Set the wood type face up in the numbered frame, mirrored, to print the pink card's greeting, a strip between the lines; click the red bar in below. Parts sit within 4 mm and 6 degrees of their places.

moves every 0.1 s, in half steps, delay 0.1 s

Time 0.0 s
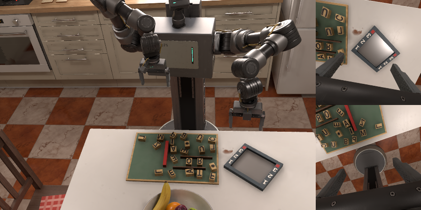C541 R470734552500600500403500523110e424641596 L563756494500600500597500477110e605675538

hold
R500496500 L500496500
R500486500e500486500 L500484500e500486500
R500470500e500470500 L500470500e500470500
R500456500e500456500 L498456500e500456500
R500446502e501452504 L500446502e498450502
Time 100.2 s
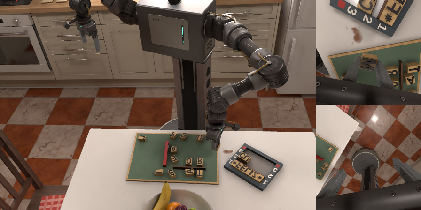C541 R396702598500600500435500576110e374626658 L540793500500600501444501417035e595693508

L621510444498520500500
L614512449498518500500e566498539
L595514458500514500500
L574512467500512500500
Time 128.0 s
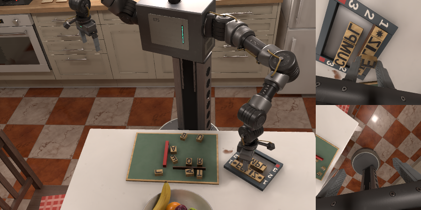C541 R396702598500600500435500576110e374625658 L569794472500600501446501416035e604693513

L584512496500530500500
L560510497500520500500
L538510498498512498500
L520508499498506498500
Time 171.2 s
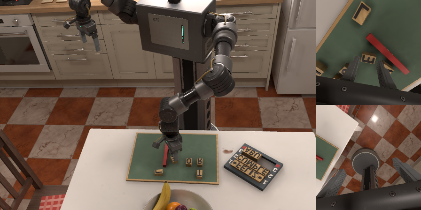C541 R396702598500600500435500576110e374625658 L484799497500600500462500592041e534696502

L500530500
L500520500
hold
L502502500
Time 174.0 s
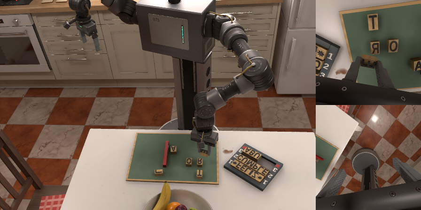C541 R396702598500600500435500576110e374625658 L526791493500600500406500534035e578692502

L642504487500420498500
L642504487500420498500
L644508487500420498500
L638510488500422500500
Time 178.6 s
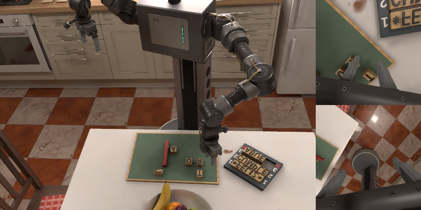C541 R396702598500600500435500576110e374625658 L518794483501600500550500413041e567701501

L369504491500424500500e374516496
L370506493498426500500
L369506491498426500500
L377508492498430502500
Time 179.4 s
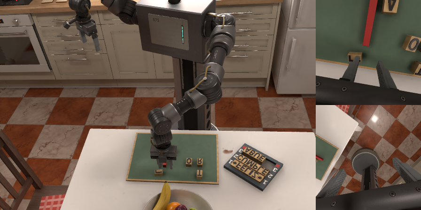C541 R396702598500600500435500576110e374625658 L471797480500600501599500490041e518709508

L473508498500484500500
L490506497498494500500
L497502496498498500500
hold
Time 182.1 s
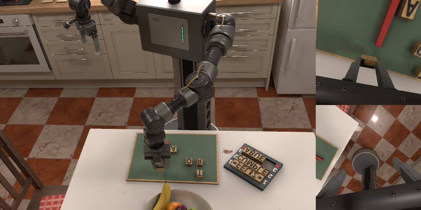C541 R396702598500600500435500576110e374625658 L471794480501600500600499491035e523705506

L606492503502558500500e612472467
L624492502502568500500e623462472
L632494505502572500500e629458481
L634494507502574500500e628464491
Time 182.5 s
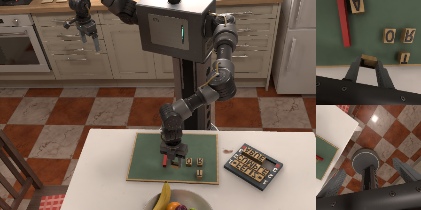C541 R396702598500600500435500576110e374625658 L492792480500600499587499451035e547697500

L636496506502576500500e625474498
L636498504502576500500e625484510
L636502504500574500500
L636500502500574500500
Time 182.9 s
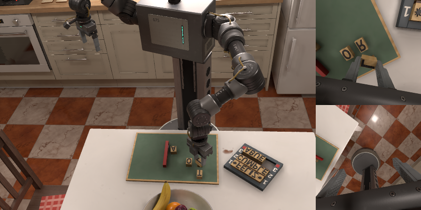C541 R396702598500600500435500576110e374625658 L520792481500600500551500414035e573693501

L636504504500574500500
L636504502500576500500
L636506502500576500500
L636508504500576498500
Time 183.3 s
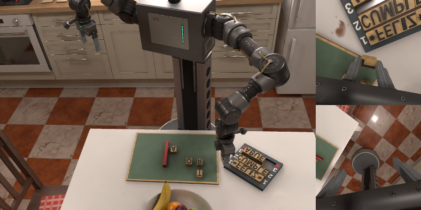C541 R396702598500600500435500576110e374625658 L547792482500600500501500400035e596692509

L634508505500574498500
L626510504500572500500
L618512505500566500500
L598512504500556498500
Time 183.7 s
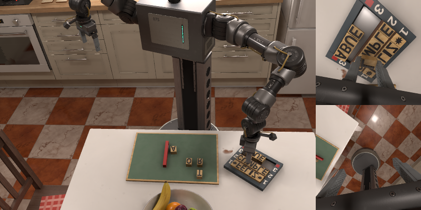C541 R396702598500600500435500576110e374625658 L573794483500600500453500412035e612692519

L577510503500544498500e539510535
L549508501500528500500e526512523
L528508500500516500500
L512506500500508500500
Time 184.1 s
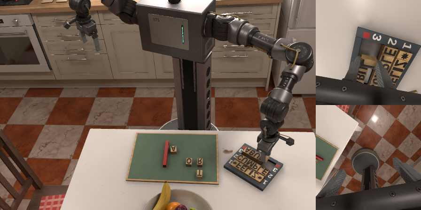C541 R396702598500600500435500576110e374625658 L587796483500600500431500427035e618694524

hold
L500500500
hold
hold
L498510500
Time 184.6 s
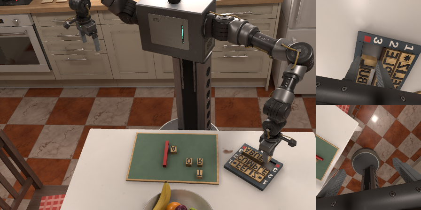C541 R396702598500600500435500576110e374625658 L588797483500600500429500429035e618694524

L496522501
L498530500
L500528500
L501522504
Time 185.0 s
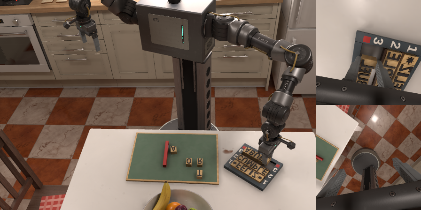C541 R396702598500600500435500576110e374625658 L588802483500600501429501429035e617696522

L499516504
L499510504
L498506502
L498502502
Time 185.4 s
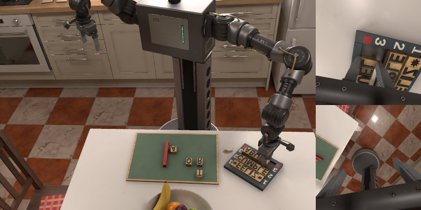C541 R396702598500600500435500576110e374625658 L588804484500600500430500429035e616697522

hold
hold
hold
L500500500500500500500
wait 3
L500500500500500500510
L500500500500500500506
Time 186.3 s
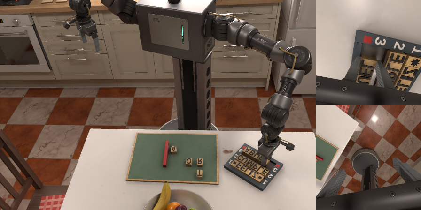C541 R396702598500600500435500576110e374625658 L588804484500600500430500429035e617697522

hold
hold
hold
L500490500
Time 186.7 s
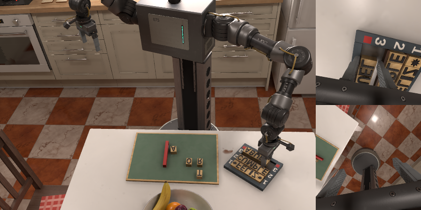C541 R396702598500600500435500576110e374625658 L588804484500600500430500429041e617697522

L498478502
L492470503500498500500
L487468506
L469474507500494500500
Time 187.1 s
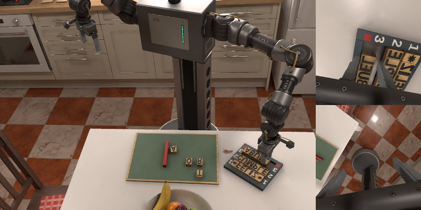C541 R396702598500600500435500576110e374625658 L586799484500600500430500428041e618695523

L449482513500490500500
L422488519500484500500
L403488524500478500500
L383488531502476500500e441496454
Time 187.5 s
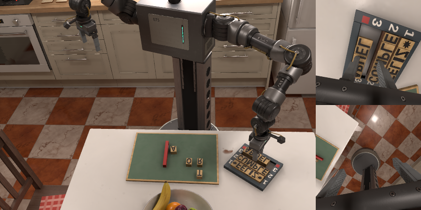C541 R396702598500600500435500576110e374625658 L572796488500600500438500422041e613695520

L375490532502474500500e426496448
L372492535500474500500e420500449
L372494535500472500500e408504449
L372496535500472500500
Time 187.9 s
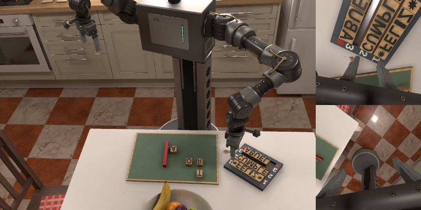C541 R396702598500600500435500576110e374625658 L547795495500600500453500412041e597695509

L369498533500472500500
L372500535500474502500
L372502535500474502500
L372504535502472500500e375510476
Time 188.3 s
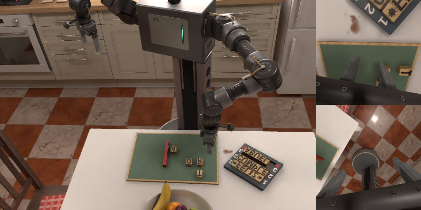C541 R396702598500600500435500576110e374625658 L521794502500600500471500404041e575697502

L373506533500472500500e374510484
L377506532500474500500e380514493
L387508531500476500500e391520502
L403510526500480502500e404512506
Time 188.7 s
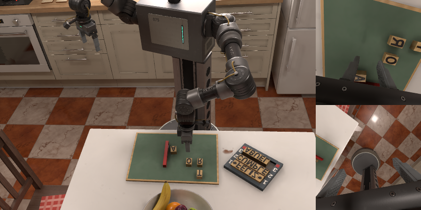C541 R396702598500600500435500576110e374625658 L496796508501600500489500401041e550700500

L424510521500484502500e426514509
L447510514500490500500e447510508
L471508508500494500500
L486508504
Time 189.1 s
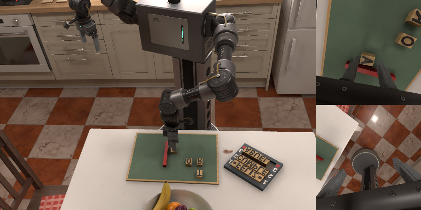C541 R396702598500600500435500576110e374625658 L485798511501600500497500400041e538702501

hold
hold
hold
hold
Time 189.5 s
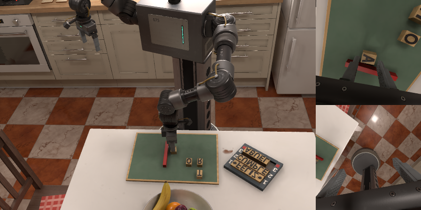C541 R396702598500600500435500576110e374625658 L484798512500600500498500400041e537703502

L502512500
L502526500
L502530500
L502520498
L502510500
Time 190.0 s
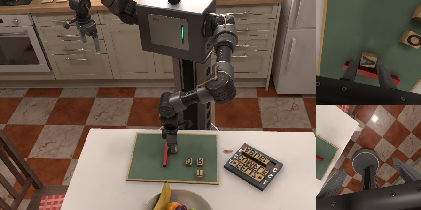C541 R396702598500600500435500576110e374625658 L484803512500600500498500400041e537706502

hold
L500500500
hold
hold
L500500500500500500490
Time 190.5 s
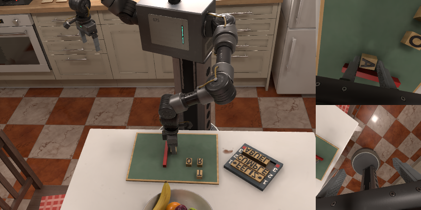C541 R396702598500600500435500576110e374625658 L484804511500600500498500400041e537706502

hold
hold
hold
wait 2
L500494500500500500494
